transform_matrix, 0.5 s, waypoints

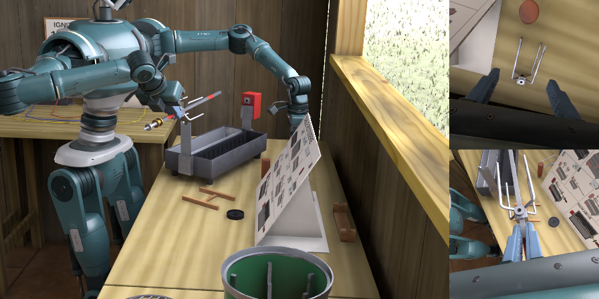R 363 -195 313, 7 71 -70, 100 0 9, 7. L 575 243 119, -1 -1 -100, -38 92 0, 76. Base. Camera 1052 -1533 705, -36 88 -31, 92 38 2
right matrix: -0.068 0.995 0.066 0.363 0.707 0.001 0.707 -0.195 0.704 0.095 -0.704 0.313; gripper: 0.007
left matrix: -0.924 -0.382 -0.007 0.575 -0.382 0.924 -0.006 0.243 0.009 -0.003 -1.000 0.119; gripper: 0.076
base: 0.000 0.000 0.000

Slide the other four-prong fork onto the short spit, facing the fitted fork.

right matrix: -0.068 0.995 0.067 0.363 0.702 0.000 0.712 -0.195 0.709 0.095 -0.699 0.314; gripper: 0.000
left matrix: -0.937 -0.349 0.004 0.579 -0.349 0.937 0.005 0.248 -0.005 0.003 -1.000 0.046
